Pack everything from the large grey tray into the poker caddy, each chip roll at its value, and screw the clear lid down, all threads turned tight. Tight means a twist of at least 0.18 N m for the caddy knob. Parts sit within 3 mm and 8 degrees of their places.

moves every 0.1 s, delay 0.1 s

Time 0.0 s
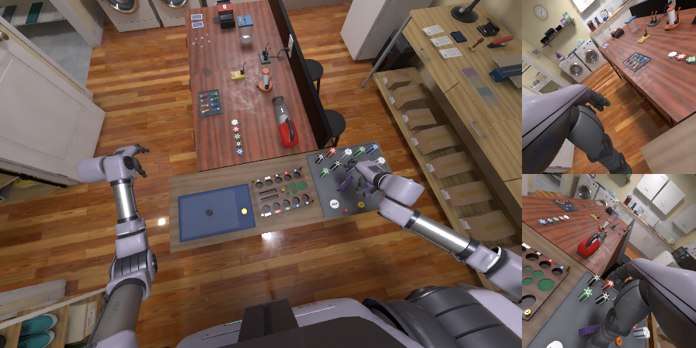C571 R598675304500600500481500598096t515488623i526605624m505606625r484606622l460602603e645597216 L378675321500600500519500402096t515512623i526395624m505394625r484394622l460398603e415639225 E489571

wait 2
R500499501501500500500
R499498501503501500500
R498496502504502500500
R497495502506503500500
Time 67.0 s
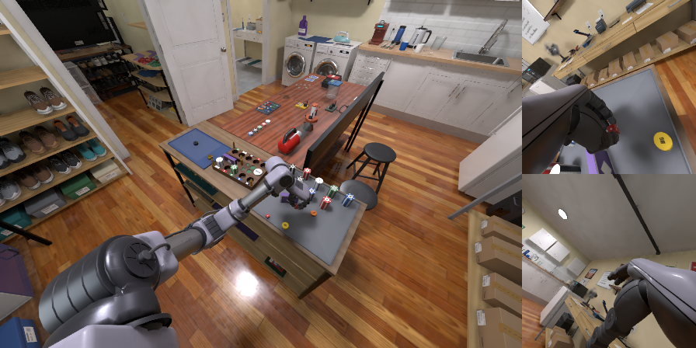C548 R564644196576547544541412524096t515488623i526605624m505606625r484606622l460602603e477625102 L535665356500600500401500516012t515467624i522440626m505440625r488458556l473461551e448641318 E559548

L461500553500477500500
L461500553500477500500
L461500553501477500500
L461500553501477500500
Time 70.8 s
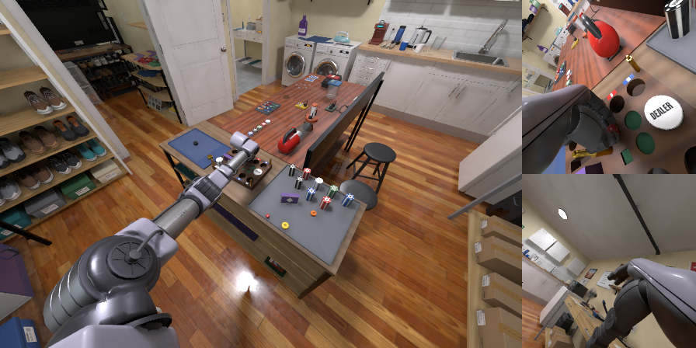C548 R564644196576547544541412523096t515488623i526605624m505606625r484606622l460602603e477625102 L483677431478598499447487417012t515467624i522440626m505440625r488457555l472461551e453621336 E559548

hold
L501501500500500499500
L500501500500500498500
L499501500500500496500
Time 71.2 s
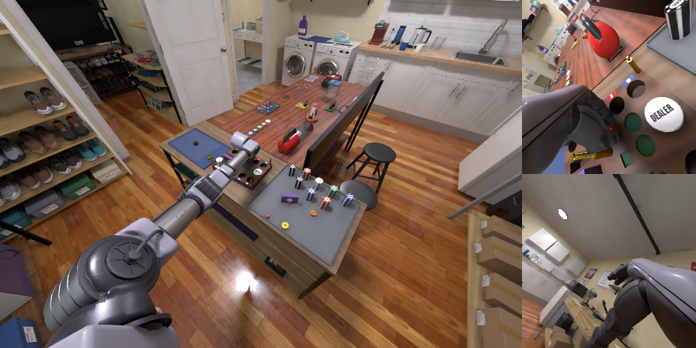C548 R564644196576547544541412523096t515488623i526605624m505606625r484606622l460602603e477625102 L483677431479598499446487417012t515467624i522441626m505440625r488457555l472461551e453621336 E559548

L499501500501500495500
L498501499501500495500t503489496i499507497l500499500
L498502499500500495500
L498501500500500493500
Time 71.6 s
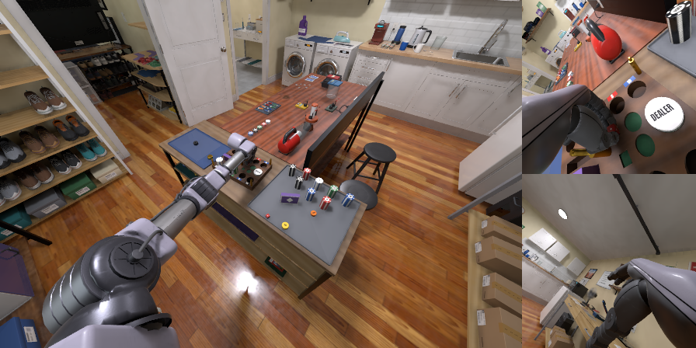C548 R564644196576547544541412523096t515488623i526605624m505606625r484606622l460602603e477625102 L483678431486599499446492416011t515467624i522441625m505441625r488457555l472460551e449622336 E559548

L497501500500500491500
L497501499501500490500
L497501499501500491500
L498500500500500494500
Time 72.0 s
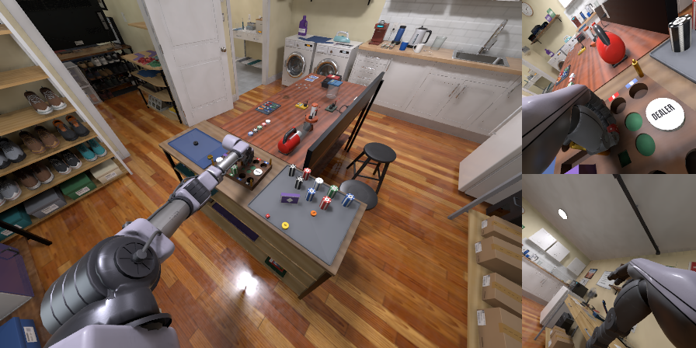C548 R564644196576547544541412523096t515488623i526605624m505606625r484606622l460602603e477625102 L482678431498600500445499417011t515467624i522441625m505441625r488457555l472460551e441622335 E559548

L499500500
hold
hold
hold
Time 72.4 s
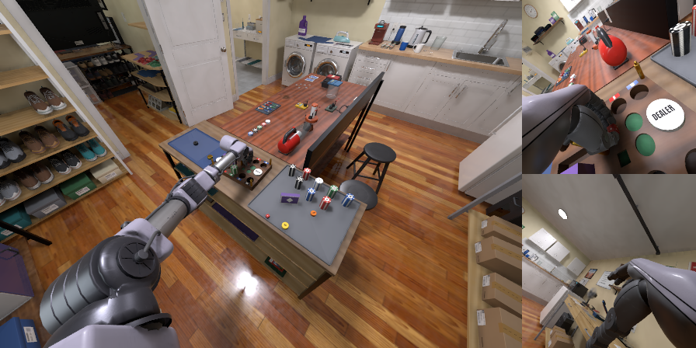C548 R564644196576547544541412523096t515488623i526605624m505606625r484606622l460602603e477625102 L482678431500600500445500416011t515467624i522441625m505441625r488457555l472460551e440622336 E559548

hold
L500501499
hold
Lt501489497
hold
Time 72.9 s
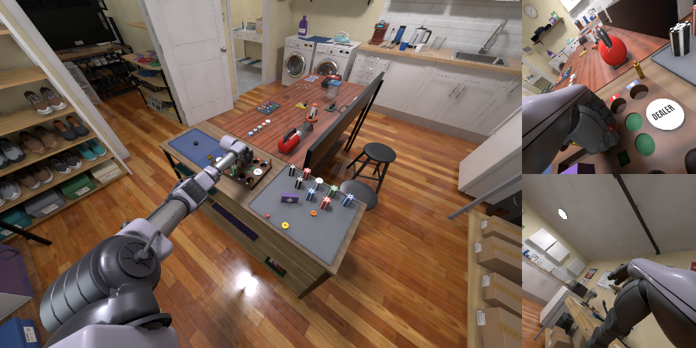C548 R564644196576547544541412523096t515488623i526605624m505606625r484606622l460602603e477625102 L482678431500600500445500416011t515467624i522441625m505441625r488457555l472460551e440622336 E559548

hold
Lt501494499i500503499m500502499
L500499499t501500500i500499500m500501500
Lm500499500
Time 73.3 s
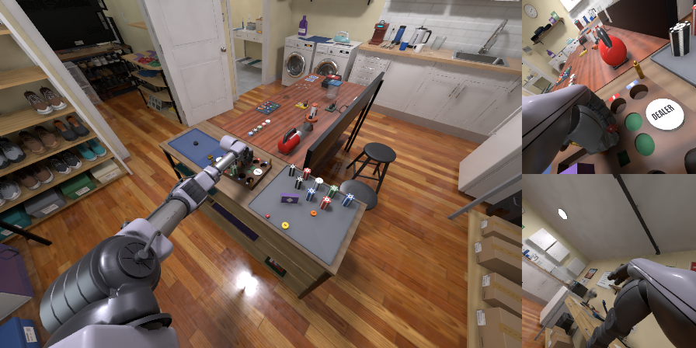C548 R564644196576547544541412523096t515488623i526605624m505606625r484606622l460602603e477625102 L482678431500600500445500416014t515468624i522439625m505440626r488457555l472460551e440622335 E559548

L500500500t500501500
Li500499500m500499500
Lt500501500m500499500
Lt500505500i500495500m500495500r500500501
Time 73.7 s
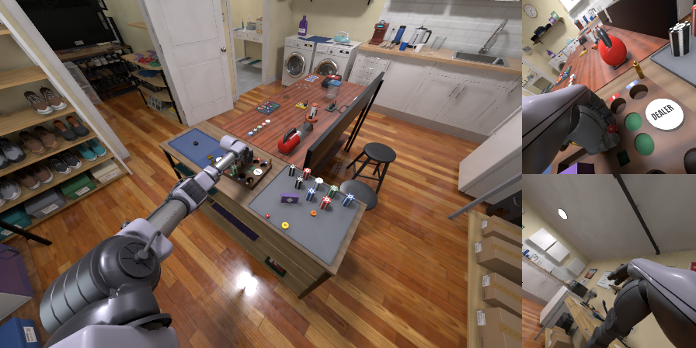C548 R564644196576547544541412523096t515488623i526605624m505606625r484606622l460602603e477625102 L482678431500600500445500416016t515469624i522438625m505438626r488457555l472460551e440622336 E559548

Lt500506500i501494500m500494500r500502505l500501504
Lt500504500r500503506
L500499500t500501500r500502507l500501504
L500496500r500501505l500501504
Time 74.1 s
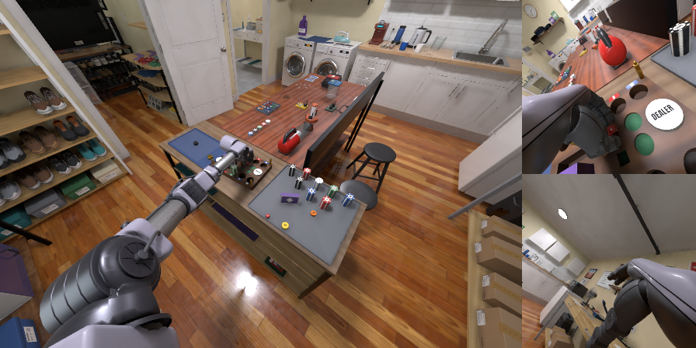C548 R564644196576547544541412523096t515488623i526605624m505606625r484606622l460602603e477625102 L482678431500600500445500416026t515474624i522433625m505433626r489460562l473461555e440622336 E559548

L500493500r500500504l500501504
L500491500l500501503
L500492500l500501502
L500494500
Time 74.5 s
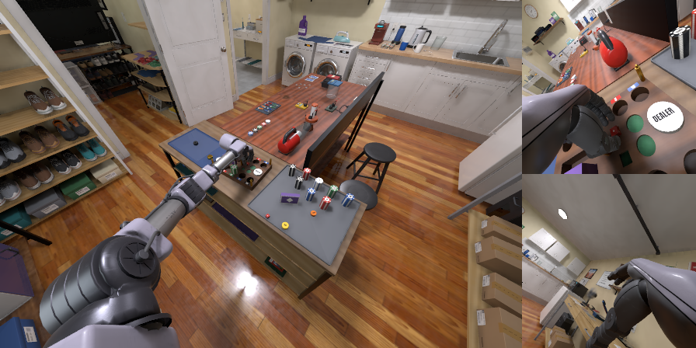C548 R564644196576547544541412523096t515488623i526605624m505606625r484606622l460602603e477625102 L482675431500600500445500416026t515474624i522433625m505433626r489460566l473462559e438622336 E559548

hold
hold
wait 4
L500494500
L500487500
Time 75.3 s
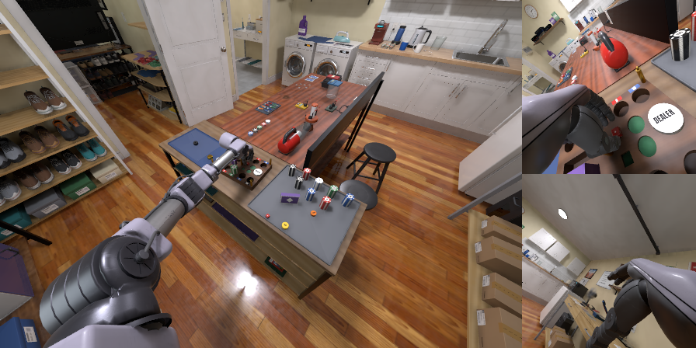C548 R564644196576547544541412523096t515488623i526605624m505606625r484606622l460602603e477625102 L482674431500600500445500416026t515474624i522433625m505433626r489460566l473462559e437621336 E559548

L500477501
L500471500
L500467500
L500468500
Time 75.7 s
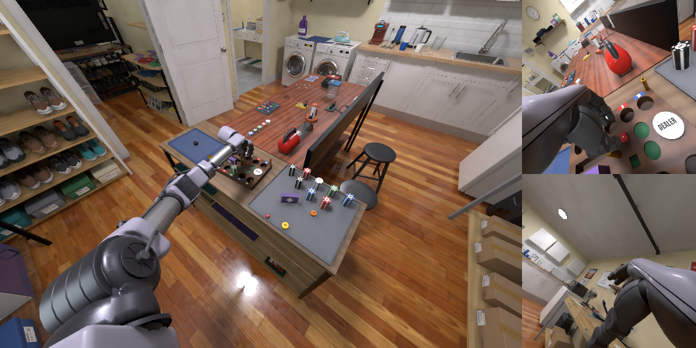C548 R564644196576547544541412523096t515488623i526605624m505606625r484606622l460602603e477625102 L482663431500600500445500416026t515474624i522433625m505433626r489460566l473462559e433618338 E559548

L500474500500500500500
L500480500
hold
L500497500
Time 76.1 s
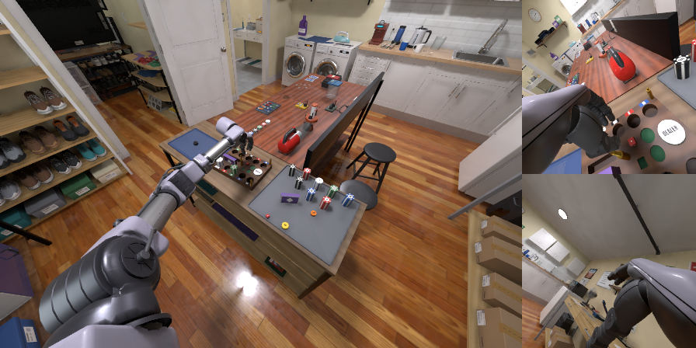C548 R564644196576547544541412523096t515488623i526605624m505606625r484606622l460602603e477625102 L482655431500600500445500416026t515474624i522433625m505433626r489460566l473462559e431615339 E559548

hold
hold
B501501501
B509502510
B524505527
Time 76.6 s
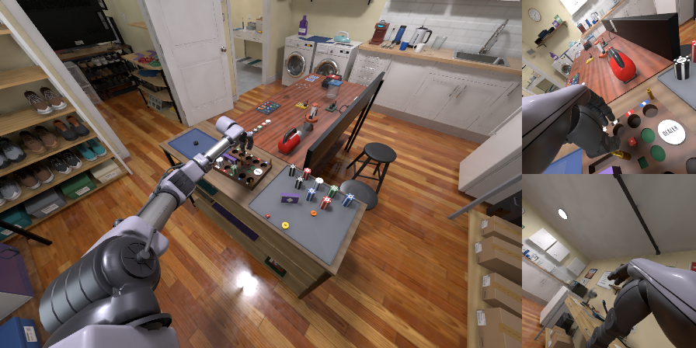C548 R564644197576547544541412524096t515488623i526605624m505606625r484606622l460602603e478625103 L481655431500600500446500416026t515474624i522433625m505433626r489460566l473462559e431615340 E559548

B540508544
B548511553
B548511552
B537508541
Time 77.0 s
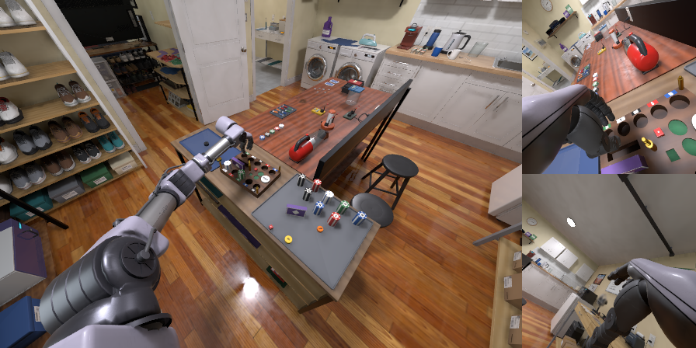C548 R570643204574547547540412525096t515488623i526605624m505606625r484606622l460602603e487624106 L478653435501600500449501414026t515474624i522433625m505433626r489460566l473462559e430614340 E559548

B522504524
hold
hold
hold
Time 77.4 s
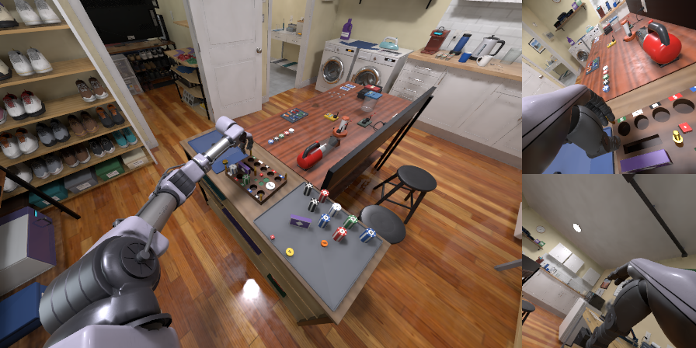C549 R563645190576547544541412524096t515488623i526605624m505606625r484606622l460602603e476627096 L480656425500600500445500416026t515474624i522433625m505433626r489460566l473462559e429616333 E559548

hold
hold
hold
L500499499
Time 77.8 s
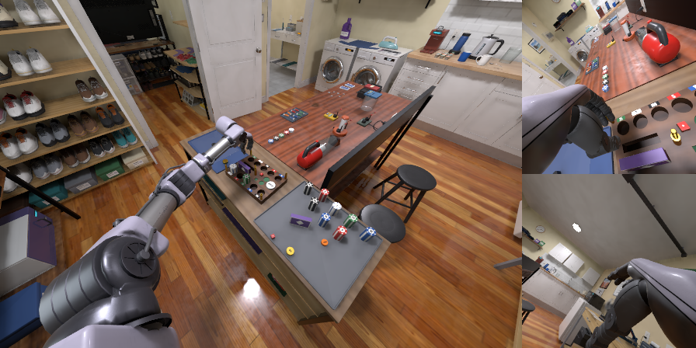C549 R563645191576547544541412524096t515488623i526605624m505606625r484606622l460602603e477627096 L480656425500600500446500416026t515474624i522433625m505433626r489460566l473462559e430616333 E559548

L502495496500501500500t500504500i500496500m500496500
L503492492500502500500t500507500i501493500m500493500
L507495482500505500500t500507500
L512502470500509500500
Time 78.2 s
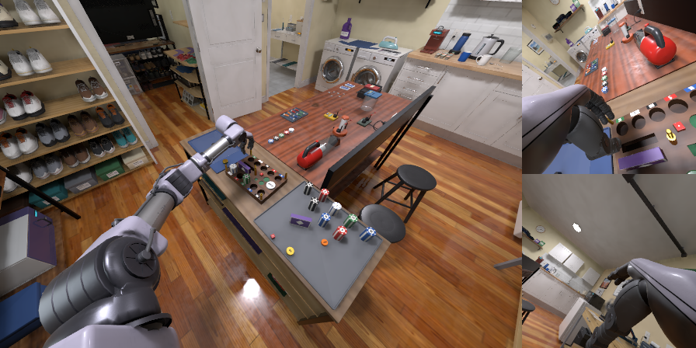C549 R563645191576547544541412524096t515488623i526605624m505606625r484606622l460602603e477627096 L482654422500600500443500418038t515480624i523427625m505427626r489460566l473462559e425615332 E559548

L518508455500513500500
L522512446499515500500
L525513440499517500500
L526513437499517499500
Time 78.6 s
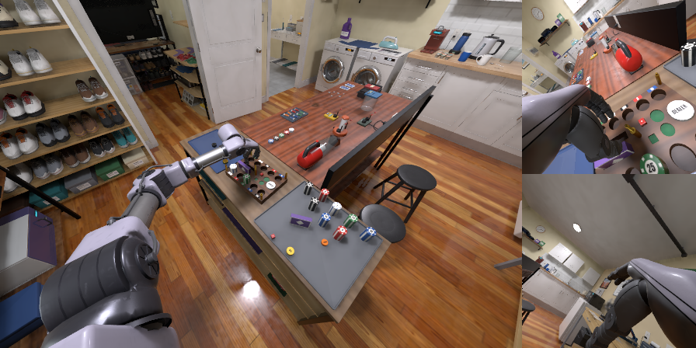C549 R563645191576547544541412524096t515488623i526605624m505606625r484606622l460602603e477627096 L490658401499600501428500431041t515481624i523426625m505426626r489460566l473462559e411611330 E559548

L526513436499518499500
L525513437499518499500
L526513438499518500500
L526513437499517500500
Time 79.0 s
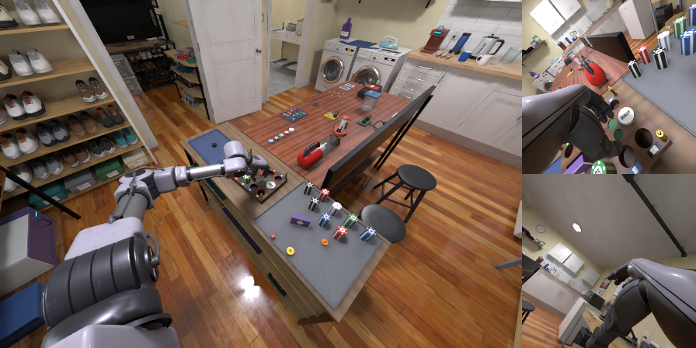C549 R563645191576547544541412524096t515488623i526605624m505606625r484606622l460602603e477627096 L500663376500600501413500450041t515481624i523426625m505426626r489460566l473462559e406612326 E559548

L527513437499517500500
L525512439499517500500
L525512439499517499500
L526512438499518499500
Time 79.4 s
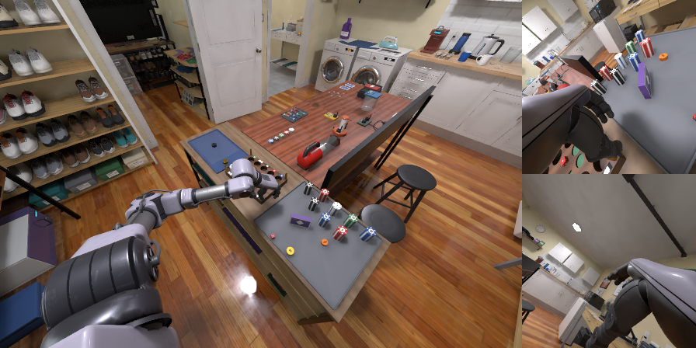C549 R563645191576547544541412524096t515488623i526605624m505606625r484606622l460602603e477627096 L510668350500600500404500473041t515481624i523426625m505426626r489460566l473462559e412632314 E559548

L526513438499518500500
L526512437500518501500
L525512439500517501500
L525512440499516500500
